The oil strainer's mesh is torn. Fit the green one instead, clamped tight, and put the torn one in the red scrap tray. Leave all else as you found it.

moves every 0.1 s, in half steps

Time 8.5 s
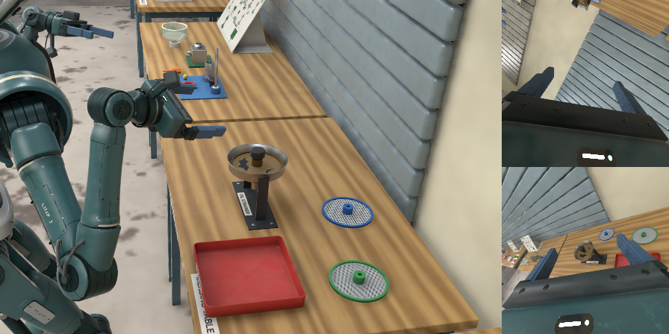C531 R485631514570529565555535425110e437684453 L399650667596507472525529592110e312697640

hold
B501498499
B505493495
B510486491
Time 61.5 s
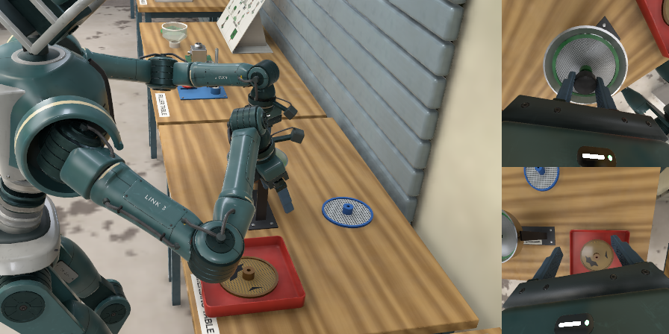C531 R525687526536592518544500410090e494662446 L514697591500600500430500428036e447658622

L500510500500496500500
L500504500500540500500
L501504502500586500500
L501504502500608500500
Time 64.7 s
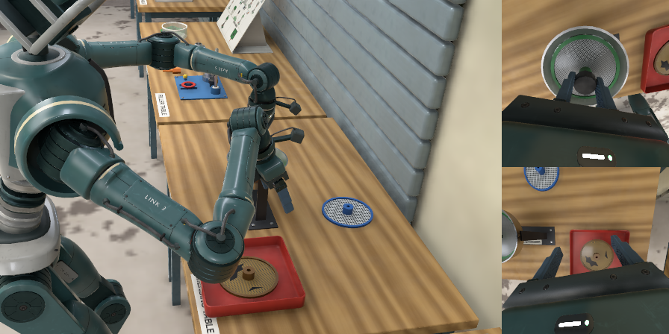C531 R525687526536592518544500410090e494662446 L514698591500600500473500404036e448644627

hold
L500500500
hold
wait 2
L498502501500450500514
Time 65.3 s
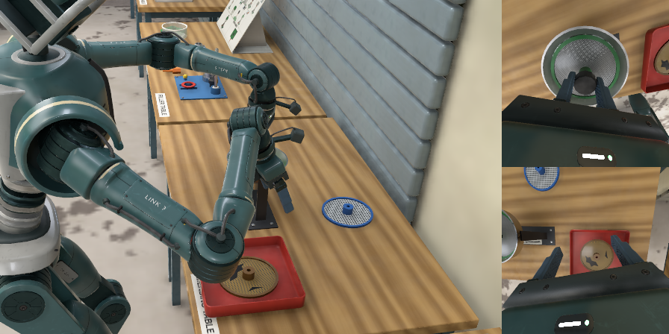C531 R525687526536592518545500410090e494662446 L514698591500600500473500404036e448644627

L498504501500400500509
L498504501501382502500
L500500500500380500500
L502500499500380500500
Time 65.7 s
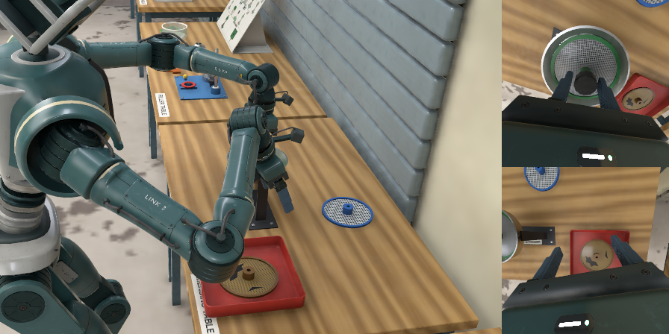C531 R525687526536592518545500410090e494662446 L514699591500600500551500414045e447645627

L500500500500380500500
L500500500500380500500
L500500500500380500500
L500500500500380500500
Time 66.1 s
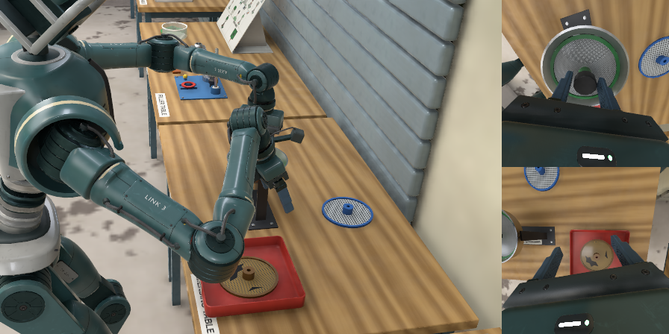C531 R525687526536592518545500410090e494662446 L514699591501600500597499475045e447646627

L500500500500380500500
L500500500500382500500
L500500500500382500500
L500500500500380500500
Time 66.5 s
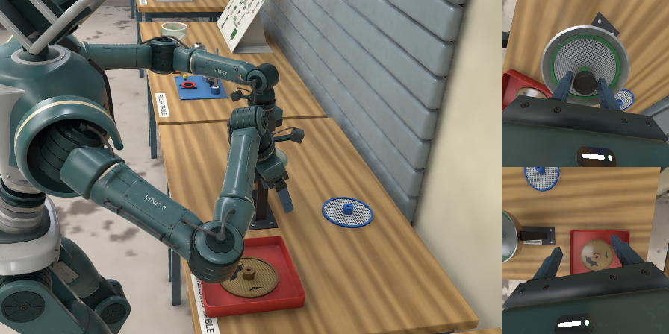C531 R525687526536592518545500410090e494662446 L514699591501600500573500568045e447647627

L500500500500380500500
L500500500501382502500
L500500500501382502500e502514493
L500500500502380499500
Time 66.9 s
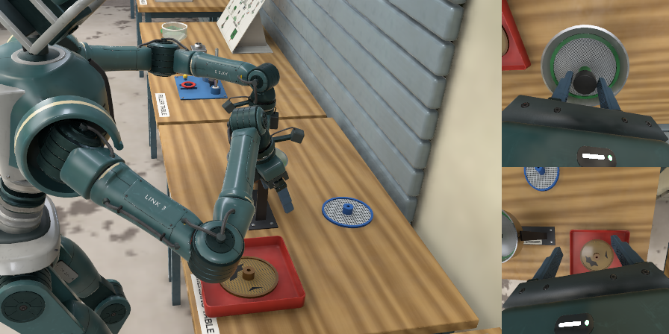C531 R525687526536592518545500410090e494662446 L514698591500600500492500600045e447649626

L500502500502382499500
L500500500500382500500
L500500500500382500500
L500500500501382502500
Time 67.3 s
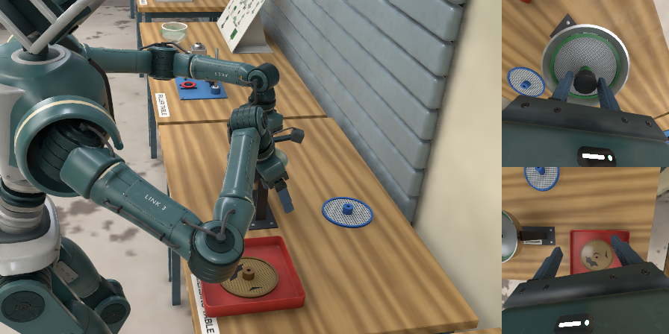C531 R525687526536592518545500410090e494662446 L514699591500600500418500557045e447651625

L499500498501380502500
L499500498500382500500
L500500500500396500480
L501500502500478500500
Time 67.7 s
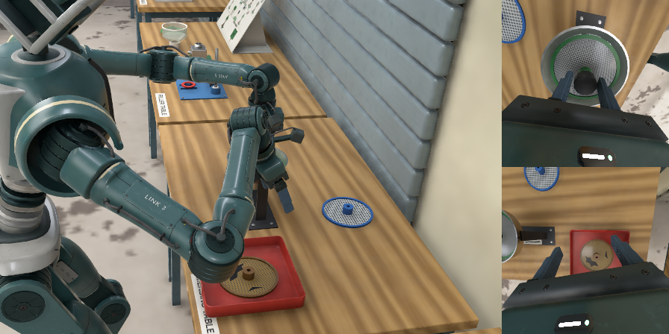C531 R525687526536592518545500410090e494662446 L514698591499600500403499476045e447653624

L500502500500568500500
L501500502500612500500
L501500502500620500500
L501502502499620498500
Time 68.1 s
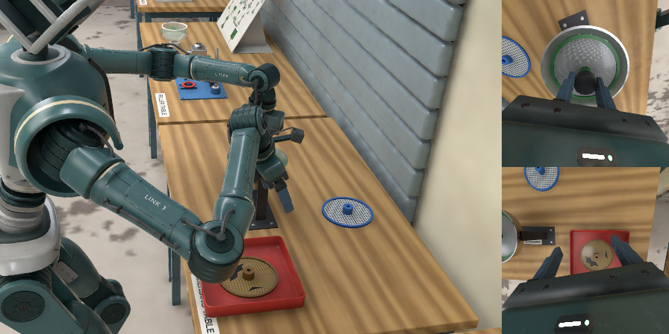C531 R525687526536592518544500410090e494662446 L514699591499600500409499541036e447651625

L501502502499620498500
L501502502499620498500
L501502502499620498500
L501502502499620498500
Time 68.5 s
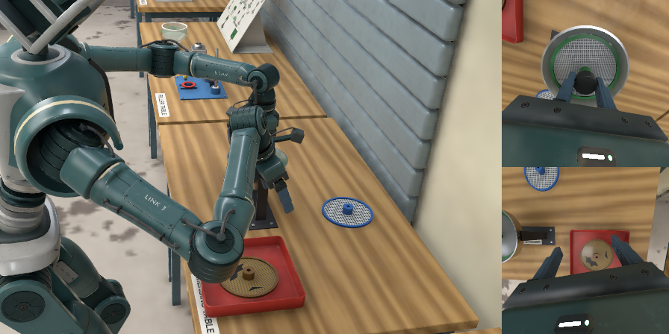C531 R525687526536592518544500410090e494662446 L514699591500600501476499597036e447649626

L500500500498618501500
L500500500498618501500
L500502500497618499500
L500502500498620501500
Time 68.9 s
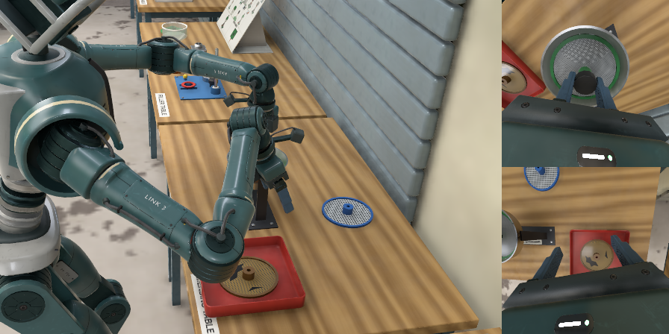C531 R525687526536592518545500410090e494662446 L514699591501600501559499580036e447647626

L500502500498622501500
L500502500498620501500
L500502500499618503500
L500502500499620503500
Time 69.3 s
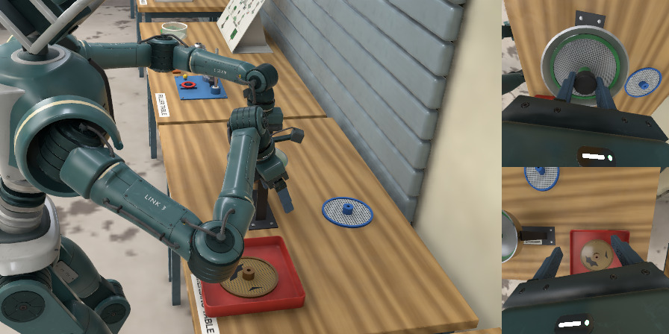C531 R524687526536592518545500410090e494662446 L514699591501600500600499503036e447646627

L500502500499620503500
L500502500499618503500
L500502500501620502500
L500502500501618502500
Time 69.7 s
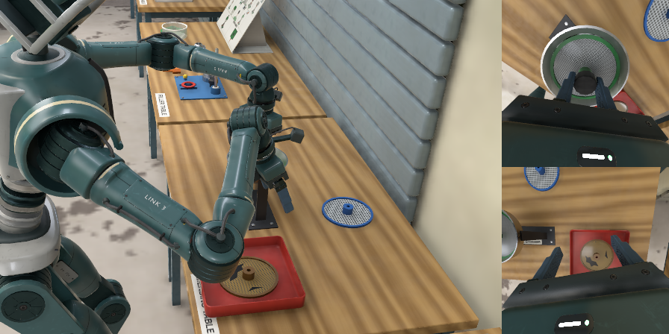C531 R524687526536592518545500410090e494662446 L514699591501600499565499424036e447645627

L500502500501618502500
L500502500500620500500
L500502500500612500500
L500502500500570500500
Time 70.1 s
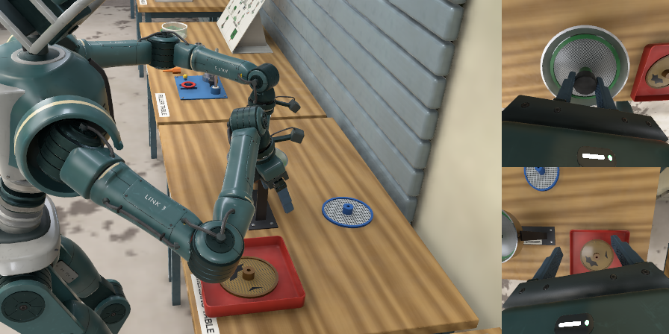C531 R525687526536592518545500410090e494662446 L514699591500600499484499401036e447644627

L500502500500526500500
hold
hold
L500502500500450500514
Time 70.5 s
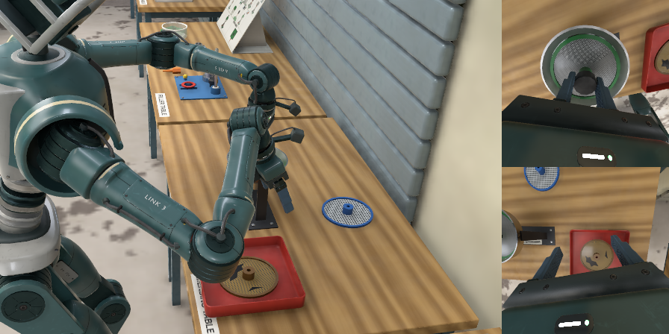C531 R525687526536592518545500410090e494662446 L514699591500600499472499404036e448643627

L500502500500400500510
L500500500500380500500
L500498500500380500500e500510500
L500500500501382502500
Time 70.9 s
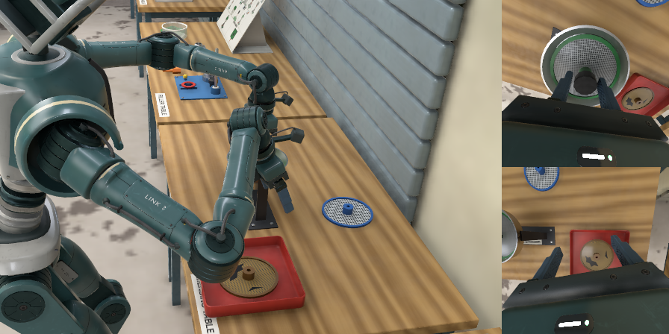C531 R525687526536592518544500410090e494662446 L514699591500600499550499414046e447645627

L502500499501380502500
L502500499500378500500
L500500500502382499500
L499500503502382499500
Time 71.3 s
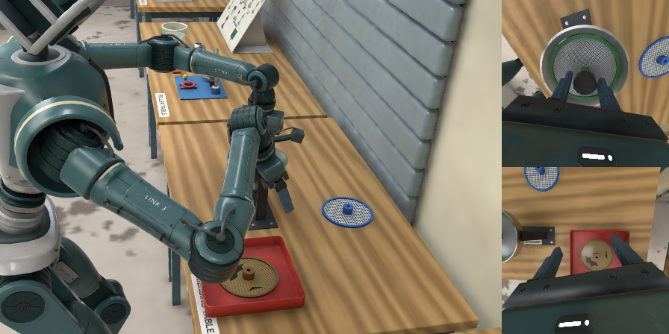C531 R525687526536592518545500410090e494662446 L514699591500600500599500485046e447646627

L500500500500380500500
L500500500500382500500
L500500500500382500500
L500500500500380500500
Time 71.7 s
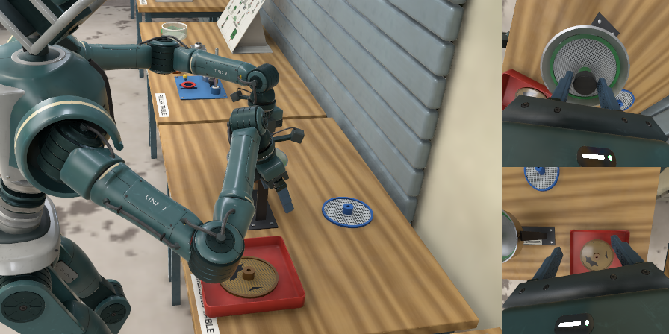C531 R525687526536592518545500410090e494662446 L514699591501600500574500568046e447647626

L500500500500380500500
L500500500500380500500e501516496
L500500500501380502500
L500500500503380501500
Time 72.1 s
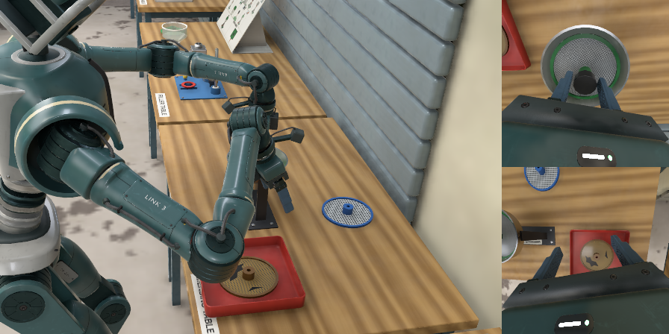C531 R525687526536592518545500410090e494662446 L514699591500600500492500600046e447650626

L500500500502382499500
L500500500500382500500
L500500500500380500500
L499500498500382500500
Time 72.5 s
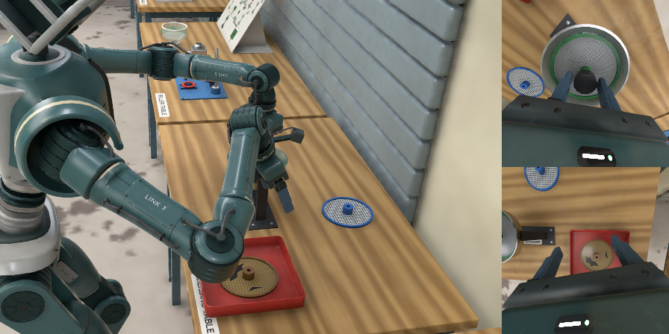C531 R525687526536592518545500410090e494662446 L514699591500600500418500557046e447651625

L499500498500380500500
L500500500501380502500
L500500500501398502480
L500500500500480500500
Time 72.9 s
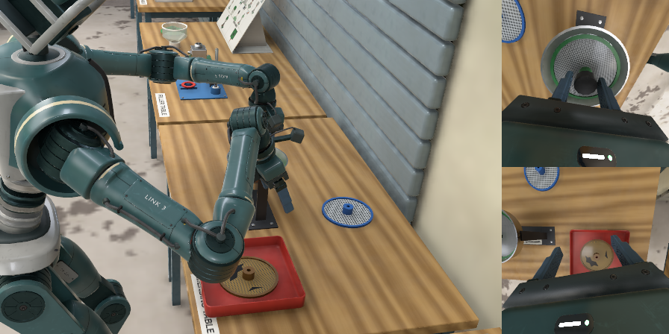C531 R525687526536592518545500410090e494662446 L514699591499600500403499476041e447654624

L500502500500568500500
L501502502500612500500
L501502502499620498500
L501502502499620498500
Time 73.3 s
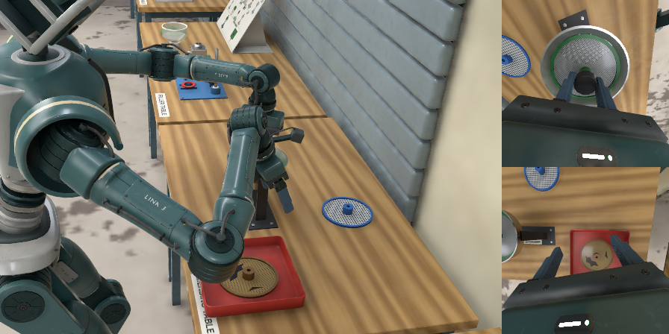C531 R525687526536592518544500410090e494662446 L514699591499600500409499541037e447652625

L501502502499620498500
L501502502499620498500
L501502502499620498500
L503502501497620499500
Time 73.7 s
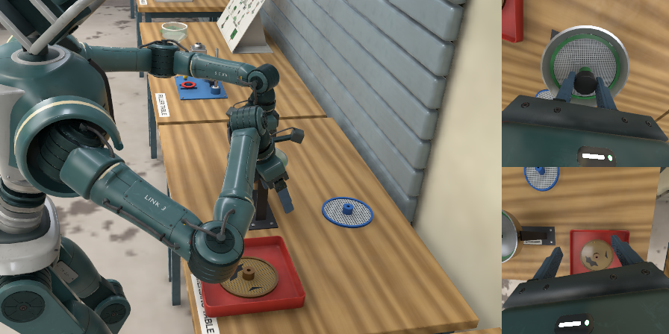C531 R525687526536592518544500410090e494662446 L514699591500600501475499597037e447649626

L503502501498620501500
L500502500498620501500
L500502500498620501500
L500502500498620501500
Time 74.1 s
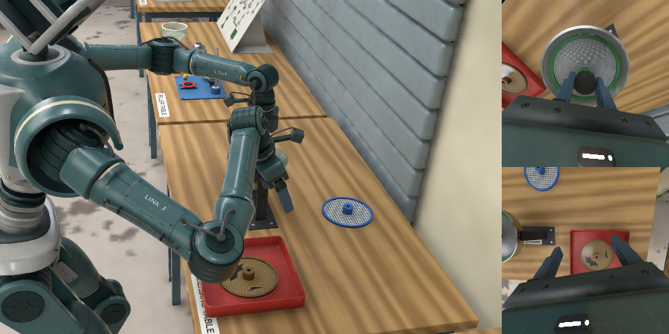C531 R525687526536592518545500410090e494662446 L514699591501600501560499580037e447647626

L500502500498618501500
L500502500498618501500
L500502500498620501500
L500502500499620503500
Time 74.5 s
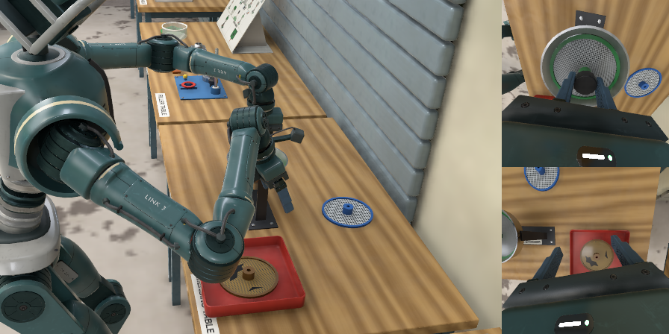C531 R524687526536592518545500410090e494662446 L514699591501600500600499504037e447646627

L500502500499620503500
L500502500499620503500
L500502500501620502500
L500502500500620500500
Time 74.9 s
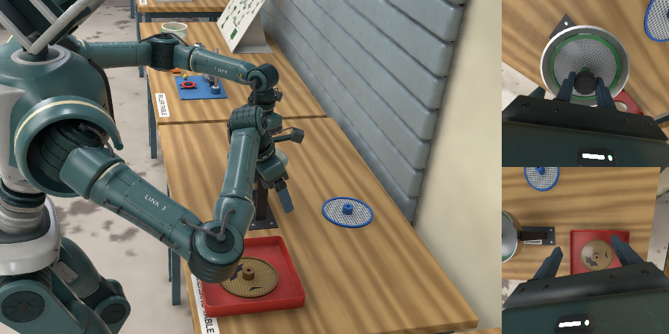C531 R525687526536592518545500410090e494662446 L514699591500600499565499424037e447645627

L500502500500618500500
L500502500500618500500
L500502500500612500500
L500502500500570500500
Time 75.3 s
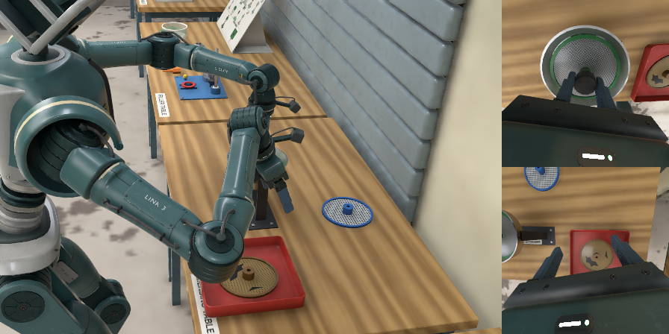C531 R525687526536592518545500410090e494662446 L514699591500600499484499401037e448644627

L500502500500526500500
hold
hold
L500502500500450500515
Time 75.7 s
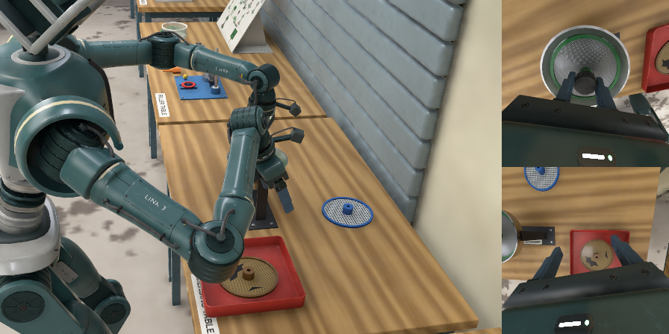C531 R525687526536592518545500410090e494662446 L514699591499600500472499404037e448643627

L500502500500400500509
L500502500500380500500
L500498500500380500500
L500498500500382500500
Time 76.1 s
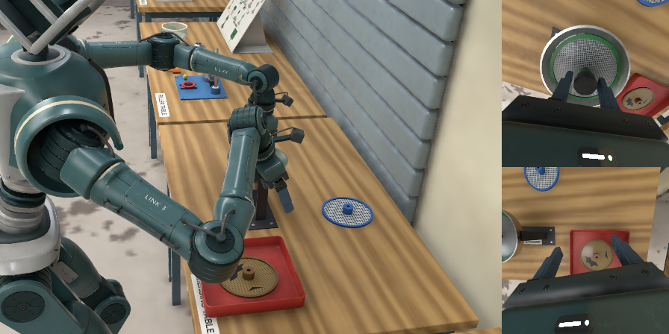C531 R525687526536592518545500410090e494662446 L514699591500600499550499414046e447644627

L500500500502380499500e501512497
L500500500502380499500
L500500500500380500500
L501500502500380500500
